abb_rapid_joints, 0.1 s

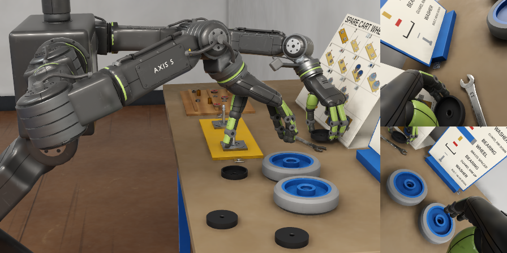R joints 109 89 -91 117 89 -71 15, 418 -376 128, 0 -1 -100, 97 25 0, 96, tips 15 -12 123, 21 106 124, 4 106 125, -13 107 122, -28 104 102. L joints 87 3 -87 38 101 -55 -25, 654 -38 19, -1 0 -100, -56 83 0, 51, tips 15 -12 125, 24 -79 126, 6 -79 125, -10 -41 59, -21 -40 53. Torso joints 330. Base. Camera 200 -1458 508, 8 95 -31, 100 -9 -2
T_ROB_R: MoveAbsJ [109.5,88.5,-90.6,117.2,89.3,-71.0,15.3], vmax, fine, tool0;
T_ROB_R: g_MoveTo 96.0;
T_ROB_R: Set_thumb [14.9,-12.0,123.1];
T_ROB_R: Set_index [21.1,105.7,124.2];
T_ROB_R: Set_middle [3.9,106.3,125.3];
T_ROB_R: Set_ring [-12.5,106.7,121.6];
T_ROB_R: Set_little [-28.2,104.4,102.2];
T_ROB_L: MoveAbsJ [87.5,2.7,-87.1,38.4,101.3,-55.3,-24.8], vmax, fine, tool0;
T_ROB_L: g_MoveTo 51.4;
T_ROB_L: Set_thumb [14.8,-12.2,124.5];
T_ROB_L: Set_index [24.3,-78.6,125.8];
T_ROB_L: Set_middle [6.5,-78.7,125.3];
T_ROB_L: Set_ring [-9.9,-40.6,58.7];
T_ROB_L: Set_little [-21.3,-39.6,53.5];
Set_torso [330.4];
Set_base [0.0,0.0,0.0];

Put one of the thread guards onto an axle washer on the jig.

T_ROB_L: MoveAbsJ [87.5,2.7,-87.1,38.5,101.3,-55.3,-24.6], vmax, fine, tool0;
T_ROB_L: g_MoveTo 36.9;
T_ROB_L: Set_thumb [15.9,-26.2,123.5];
T_ROB_L: Set_index [23.6,-71.7,125.2];
T_ROB_L: Set_middle [6.3,-71.6,124.1];
T_ROB_L: Set_ring [-9.9,-42.0,55.8];
T_ROB_L: Set_little [-21.4,-40.6,51.8];
Set_base [-0.1,0.1,0.0];
